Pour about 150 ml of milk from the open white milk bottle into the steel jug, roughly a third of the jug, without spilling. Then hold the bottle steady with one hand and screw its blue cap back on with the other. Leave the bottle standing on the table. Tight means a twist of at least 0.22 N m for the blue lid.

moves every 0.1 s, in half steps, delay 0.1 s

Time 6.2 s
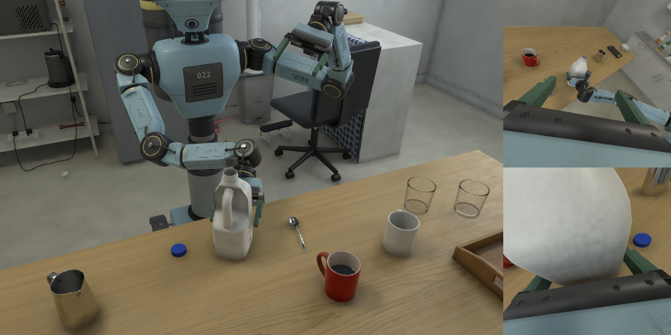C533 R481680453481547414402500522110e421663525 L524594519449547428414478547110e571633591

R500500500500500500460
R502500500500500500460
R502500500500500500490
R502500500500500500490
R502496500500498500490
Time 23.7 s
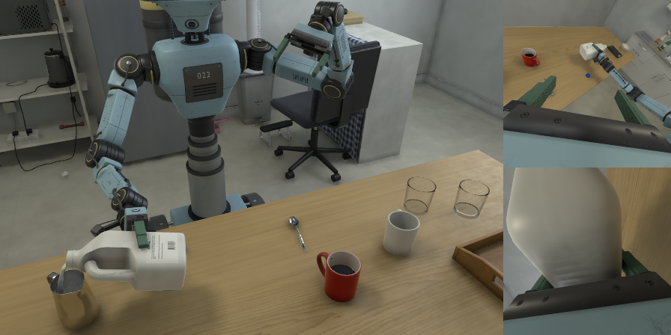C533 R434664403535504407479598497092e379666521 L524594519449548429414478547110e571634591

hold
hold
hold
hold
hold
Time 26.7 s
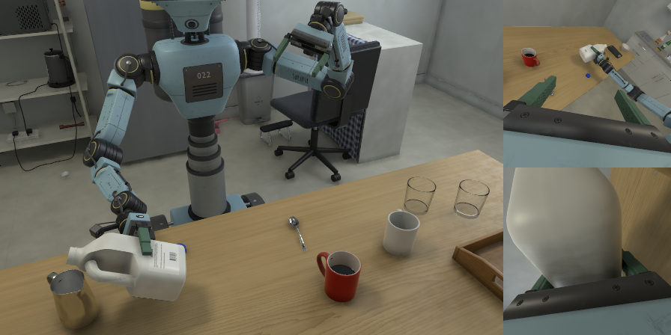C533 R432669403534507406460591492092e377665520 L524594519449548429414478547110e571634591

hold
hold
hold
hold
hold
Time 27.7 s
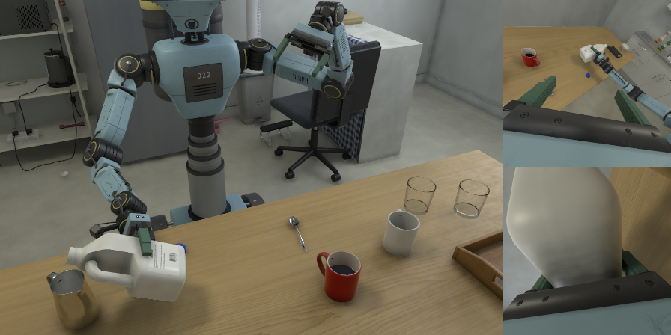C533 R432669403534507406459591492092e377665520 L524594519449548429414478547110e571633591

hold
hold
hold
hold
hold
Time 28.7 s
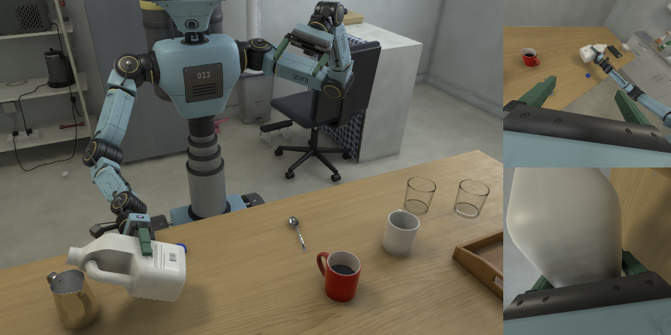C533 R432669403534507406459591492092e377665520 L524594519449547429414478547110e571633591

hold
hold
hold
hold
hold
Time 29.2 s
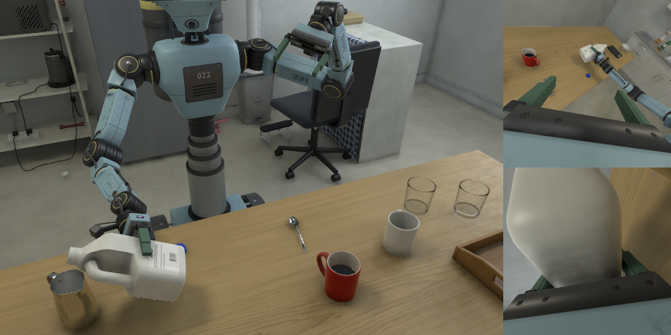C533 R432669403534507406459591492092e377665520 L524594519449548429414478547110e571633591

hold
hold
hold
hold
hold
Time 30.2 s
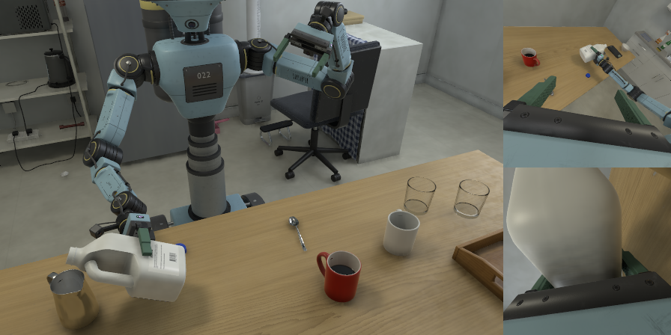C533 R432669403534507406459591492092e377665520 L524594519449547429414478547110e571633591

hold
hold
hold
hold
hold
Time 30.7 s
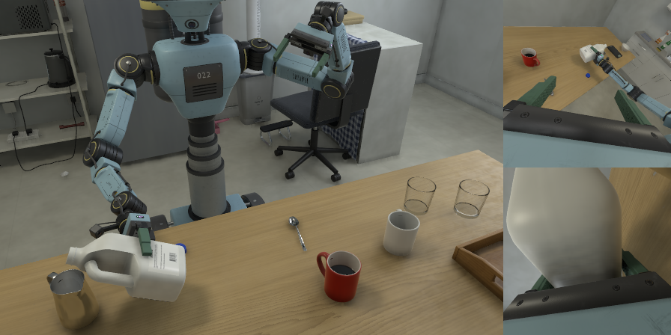C533 R432669403534507406459591492092e377665520 L524594519449548429414478547110e571633591

hold
hold
hold
hold
hold
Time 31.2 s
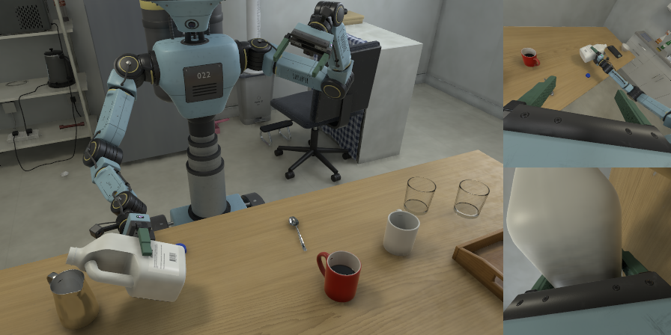C533 R432669403534507406459591492092e377665520 L524594519449547429414478547110e571633591

hold
hold
hold
hold
hold
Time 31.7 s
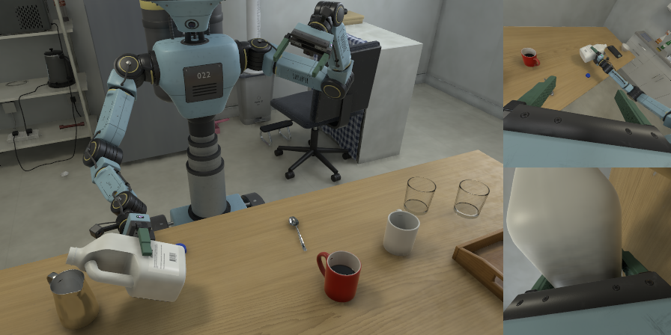C533 R432669403534507406459591492092e377665520 L524594519449547429414478547110e571633591

hold
hold
hold
hold
hold
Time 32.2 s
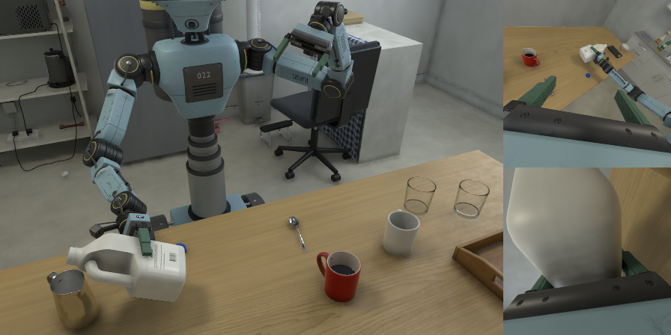C533 R432669403534507406459591492092e377665520 L524594519449547429414478547110e571633591

hold
R502486502499500494500
R504482502501500488500
R506478505502500484500
R506478505500500484500
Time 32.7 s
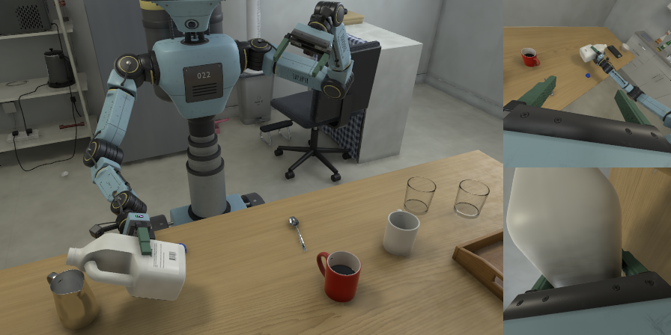C533 R432669403534507406463593493092e378665520 L524594519449548429414478547110e571634591

R504478502502500484500
R504478502502500484500
R502478502499500486500
R502482502499498488500
R502484502499498492500
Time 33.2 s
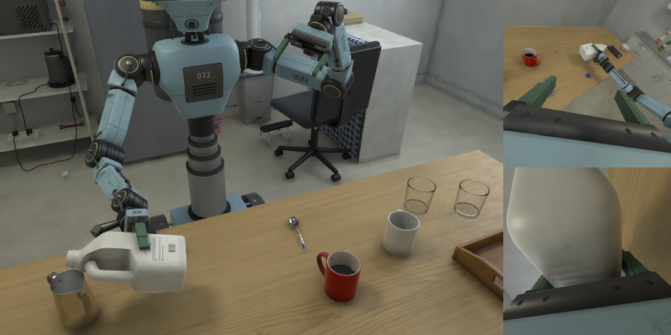C533 R434665403535504406477597496092e379666521 L524594519449547429414478547110e571633591

R502486502498500496500
hold
R500488504498500498500
R500490504
hold
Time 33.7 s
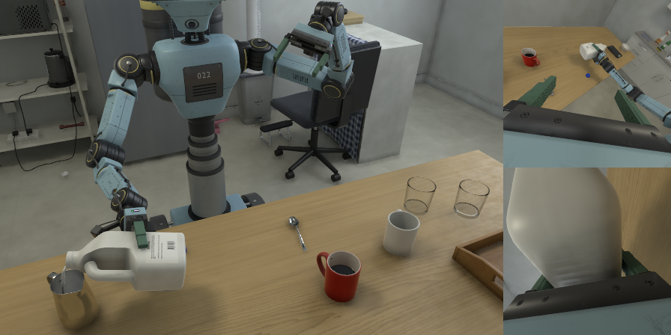C533 R434664403536504407481598496092e379666521 L524594519449548429414478547110e571634591

hold
hold
R500490502
R500492502498500500500
R500496502497500506500
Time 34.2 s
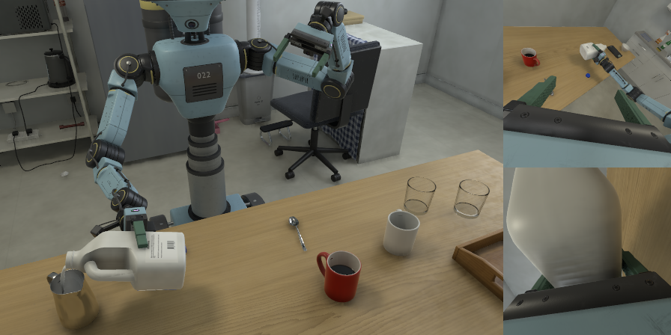C533 R434664403536503407481598496092e379666521 L524594519449547429414478547110e571633591

R500500502495500510500
R498502502495500514500
R496506502494500518500
R494504501494500518500
R494504501495500516500
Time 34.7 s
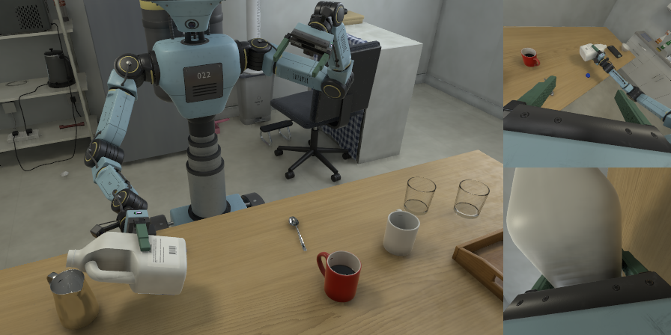C533 R433667403535506407470595494092e378666520 L524594519449547429414478547110e571633591

R496498500495500512500
R498496500495500508500
R498492502496500504500
hold
hold
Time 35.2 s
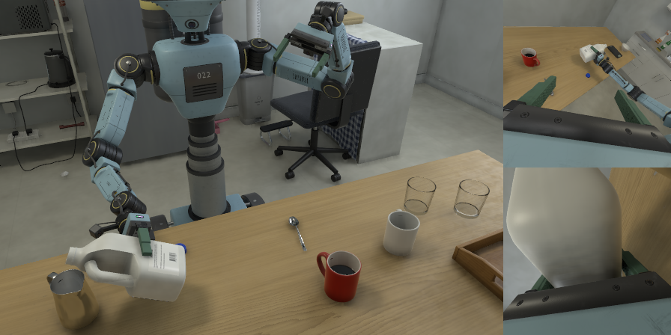C533 R432669403535507406459591492092e377665520 L524594519449547429414478547110e571633591

hold
hold
hold
hold
hold
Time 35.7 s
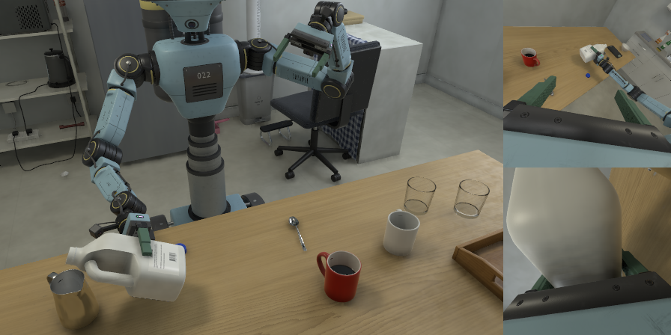C533 R432669403535507406459591492092e377665520 L524594519449547429414478547110e571633591

hold
hold
hold
hold
hold
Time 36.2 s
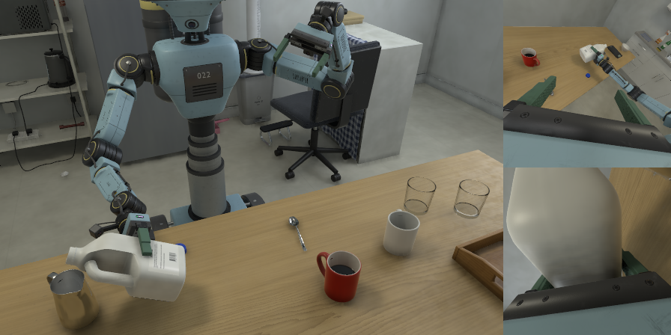C533 R432669403535507406459591492092e377665520 L524594519449547429414478547110e571633591

hold
hold
hold
hold
hold
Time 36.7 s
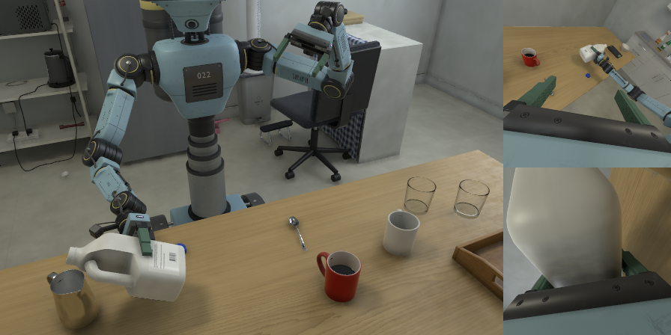C533 R432669403535507406459591492092e377665520 L524594519449547429414478547110e571633591

hold
hold
hold
hold
hold
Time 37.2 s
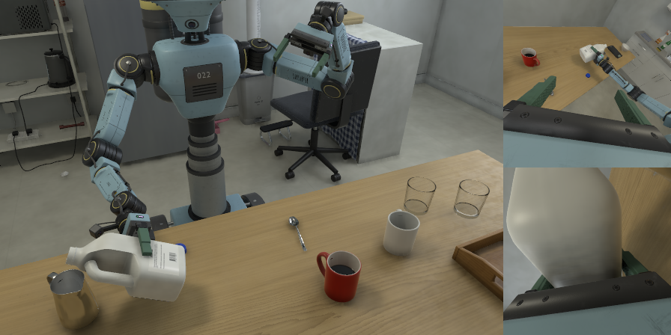C533 R432669403535507406459591492092e377665520 L524594519449547429414478547110e571633591

hold
hold
hold
hold
hold
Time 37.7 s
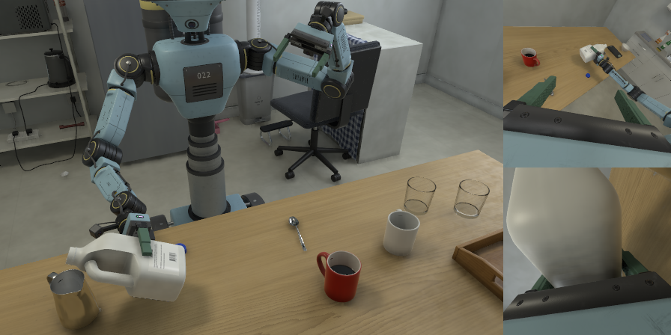C533 R432669403535507406459591492092e377665520 L524594519449547429414478547110e571633591

hold
hold
hold
hold
hold
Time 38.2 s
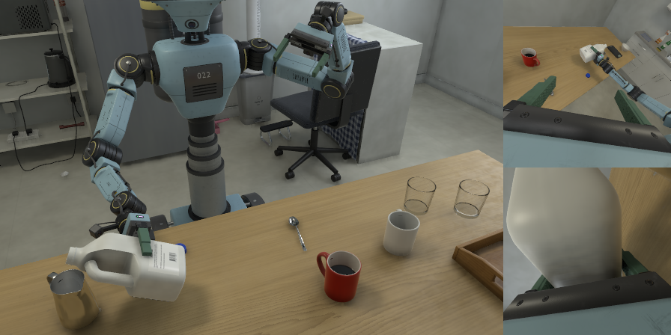C533 R432669403535507406459591492092e377665520 L524594519449547429414478547110e571633591

hold
hold
hold
hold
hold
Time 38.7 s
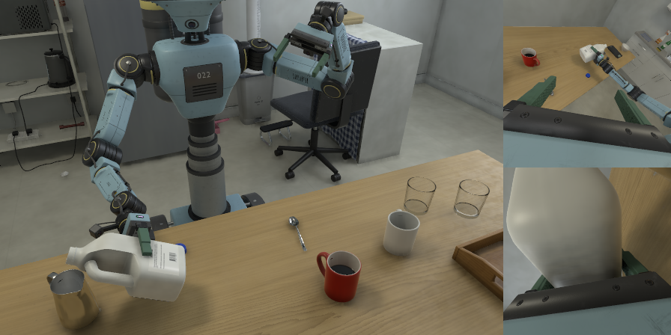C533 R432669403535507406459591492092e377665520 L524594519449547429414478547110e571633591

hold
hold
hold
hold
hold
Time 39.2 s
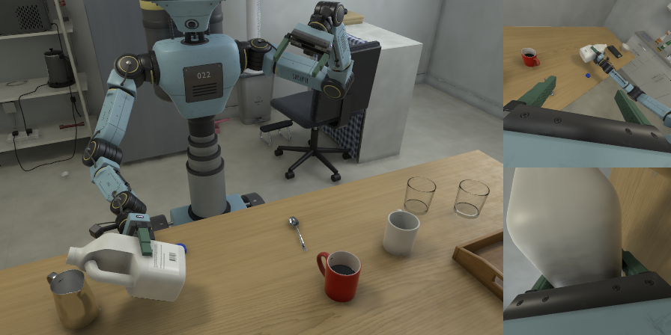C533 R432669403535507406459591492092e377665520 L524594519449547429414478547110e571633591

hold
hold
hold
hold
hold
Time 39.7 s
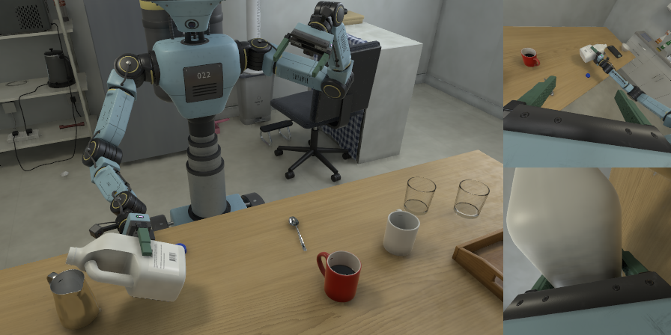C533 R432669403535507406459591492092e377665520 L524594519449547429414478547110e571633591

hold
hold
hold
hold
hold
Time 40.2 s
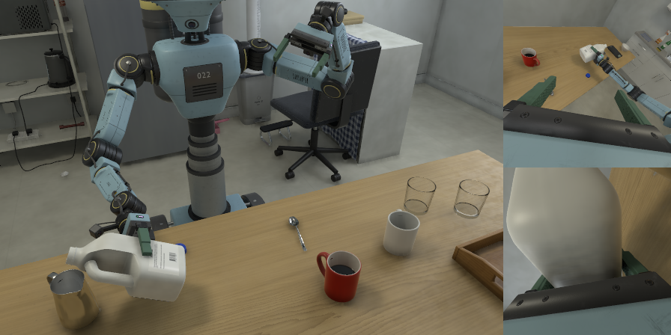C533 R432669403535507406459591492092e377665520 L524594519449547429414478547110e571633591

hold
hold
hold
hold
hold
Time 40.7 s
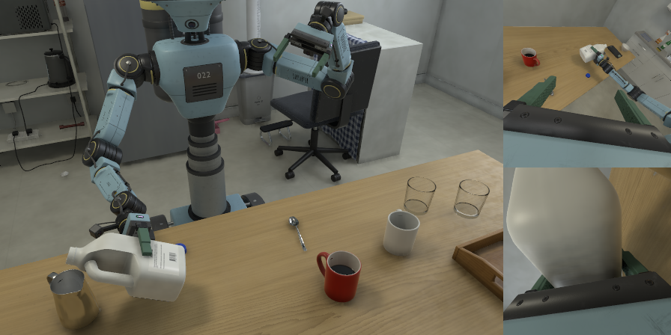C533 R432669403535507406459591492092e377665520 L524594519449547429414478547110e571633591

hold
hold
hold
hold
hold
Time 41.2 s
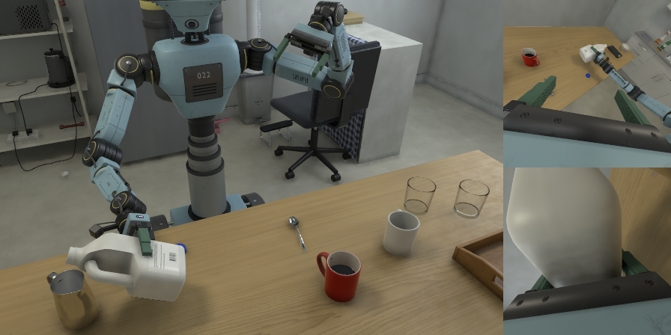C533 R432669403535507406459591492092e377665520 L524594519449547429414478547110e571633591

hold
hold
hold
hold
hold
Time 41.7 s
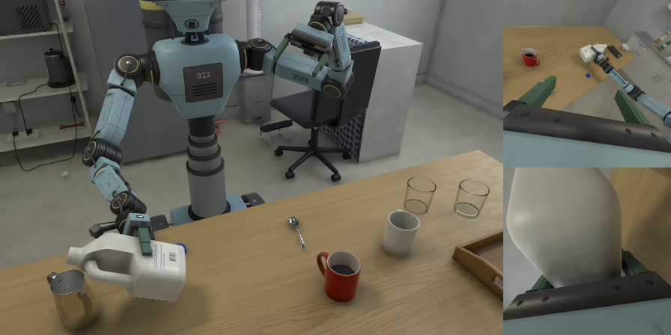C533 R432669403535507406459591492092e377665520 L524594519449547429414478547110e571633591

hold
hold
hold
hold
hold
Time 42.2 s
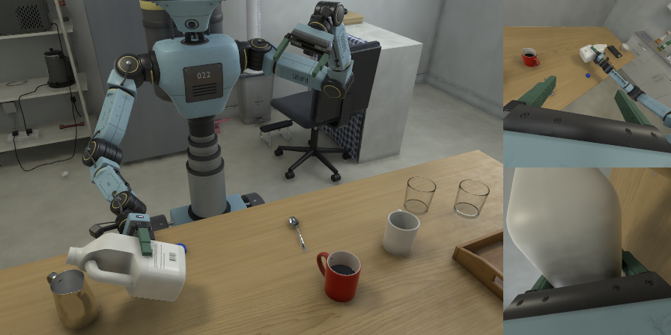C533 R432669403535507406459591492092e377665520 L524594519449547429414478547110e571633591

hold
hold
hold
hold
hold
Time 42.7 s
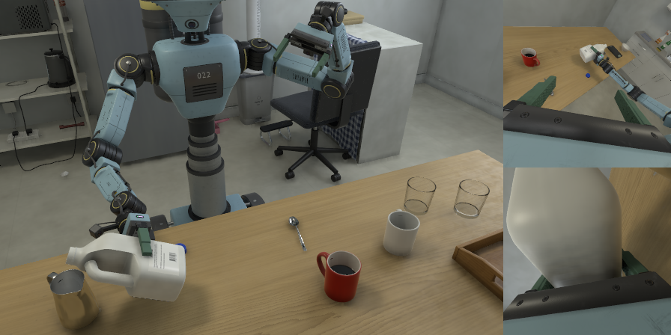C533 R432669403535507406459591492092e377665520 L524594519449547429414478547110e571633591

hold
hold
hold
hold
hold
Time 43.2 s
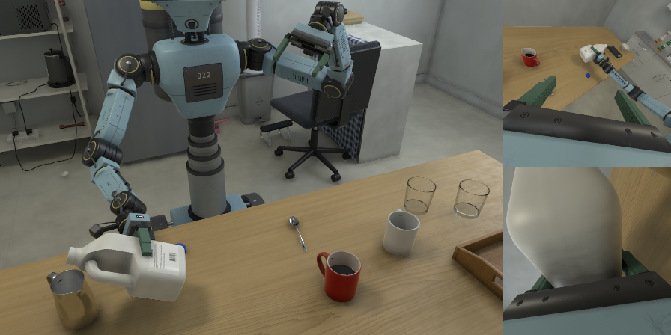C533 R432669403535507406459591492092e377665520 L524594519449547429414478547110e571633591

hold
hold
hold
hold
hold
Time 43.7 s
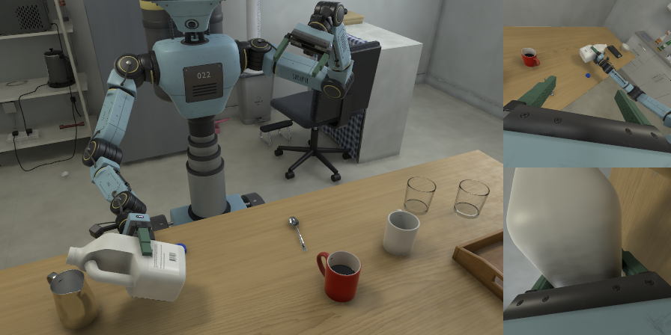C533 R432669403535507406459591492092e377665520 L524594519449547429414478547110e571633591

hold
hold
hold
hold
hold
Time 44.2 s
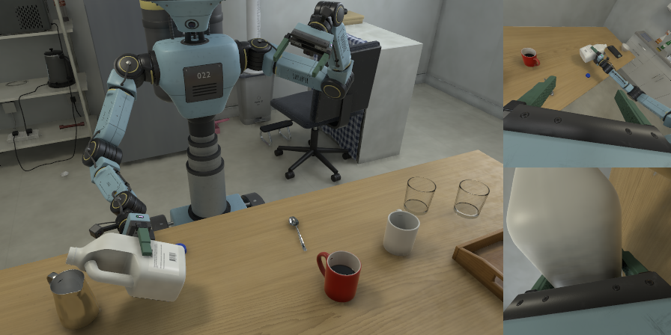C533 R432669403535507406459591492092e377665520 L524594519449547429414478547110e571633591

hold
hold
hold
hold
hold
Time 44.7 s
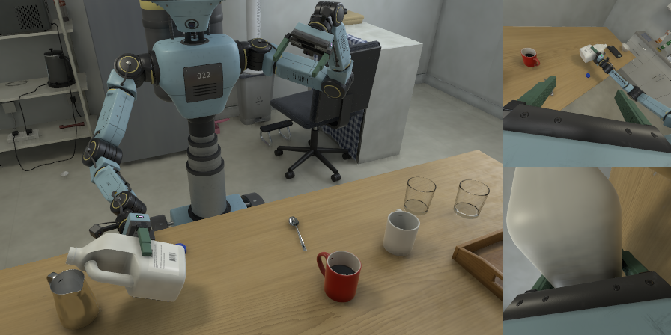C533 R432669403535507406459591492092e377665520 L524594519449547429414478547110e571633591

hold
hold
hold
hold
hold
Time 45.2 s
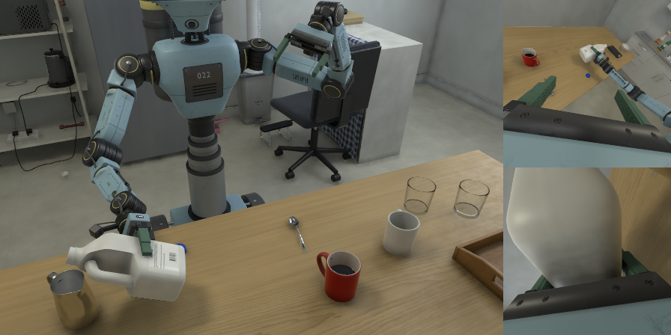C533 R432669403535507406459591492092e377665520 L524594519449547429414478547110e571633591

hold
hold
hold
hold
hold
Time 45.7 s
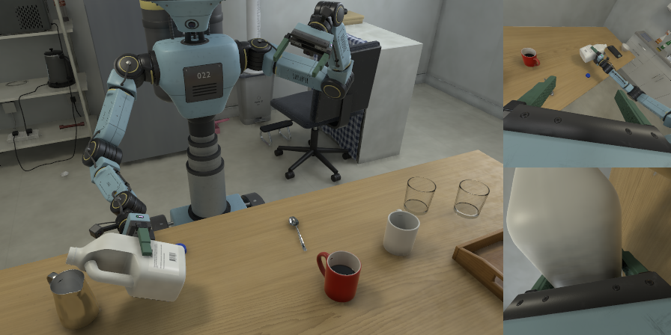C533 R432669403535507406459591492092e377665520 L524594519449547429414478547110e571633591

hold
hold
hold
hold
hold
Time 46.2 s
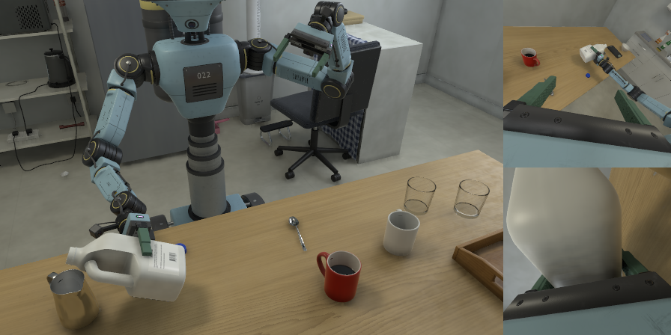C533 R432669403535507406459591492092e377665520 L524594519449547429414478547110e571633591

hold
hold
hold
hold
hold
